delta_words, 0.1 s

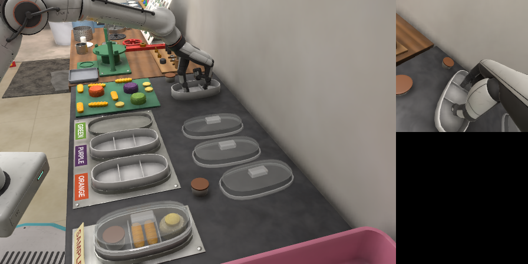R -2 540 1174, 0 100 0, 93 0 38, 34, tips 21 28 177, 22 105 178, 9 61 97, -14 57 87, -30 57 78. Base. Camera 563, 1 54 84, 100 -1 0

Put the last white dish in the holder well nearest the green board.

R right 1 up 3 close 15t501510499i501490499m500500496r500501496l500501497 B500500500
